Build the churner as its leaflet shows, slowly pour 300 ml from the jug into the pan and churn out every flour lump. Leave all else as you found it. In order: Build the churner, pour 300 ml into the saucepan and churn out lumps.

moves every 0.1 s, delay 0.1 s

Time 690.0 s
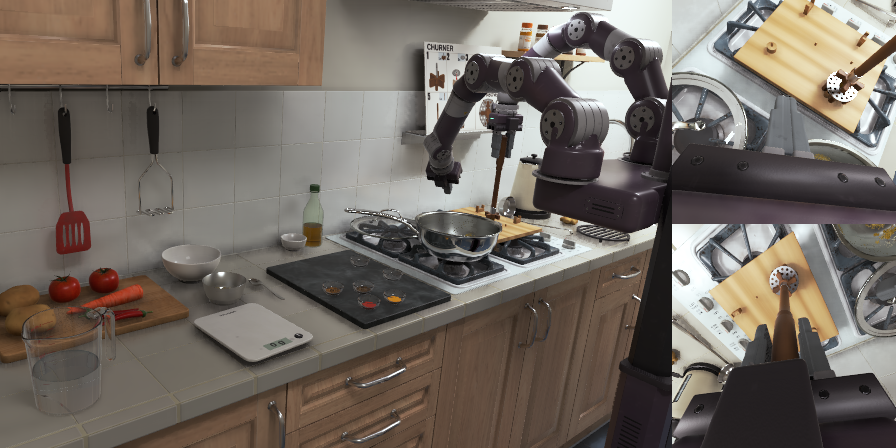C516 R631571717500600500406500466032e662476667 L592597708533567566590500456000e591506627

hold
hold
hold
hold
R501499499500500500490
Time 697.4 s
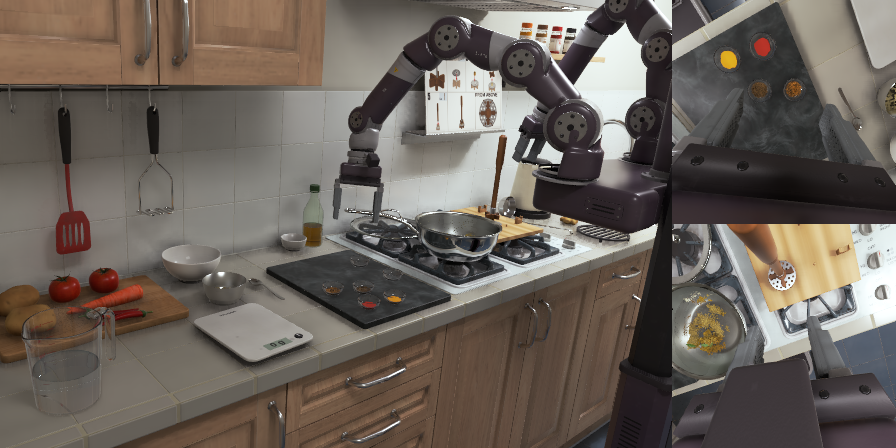C516 R643569698482594530587501548050e676460644 L515594594495597475400495501089e561488588

R502499499501496500500 L482485458488522500503
R501499500500498500500 L486487466489517499500
L490489473491513499500
L494492482494509500500
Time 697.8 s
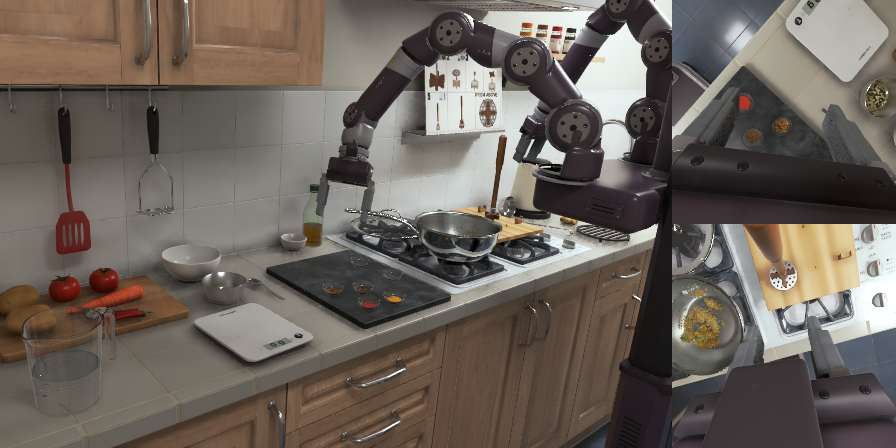C516 R643569698481593530584500554050e677460644 L506588578486592463405498531092e560486582

L497495489496506500500
L498496493497504500500
L499496494498503500500
hold
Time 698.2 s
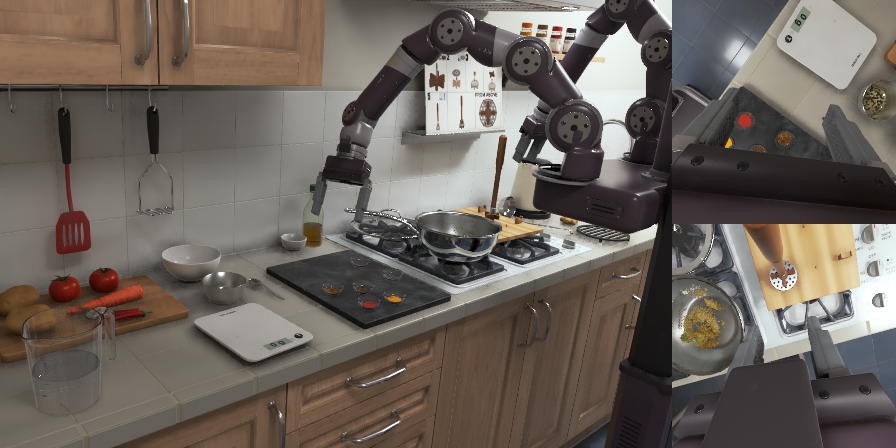C516 R642569698481593530584500554050e677460645 L504586573482590459408500540092e560485580

R502499499 L501499499
hold
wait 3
R502499500
R503499501 L502499501
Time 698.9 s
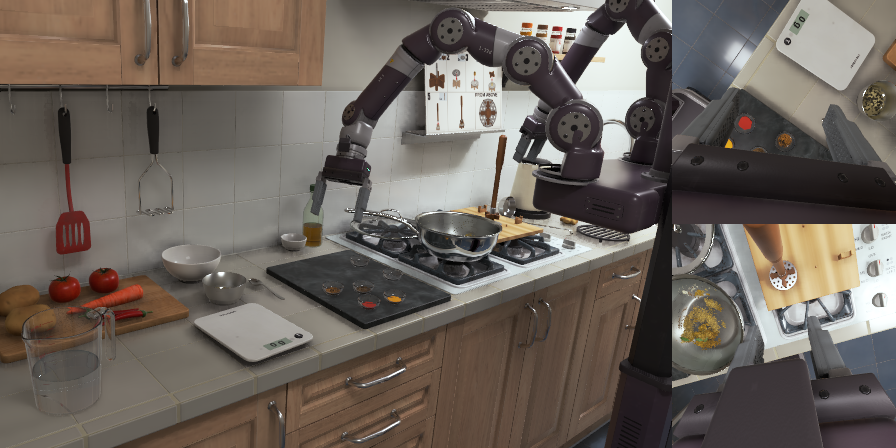C516 R643569698481593530584500554050e677460644 L504586573482589459409500541092e559485580

hold
hold
hold
B500502500
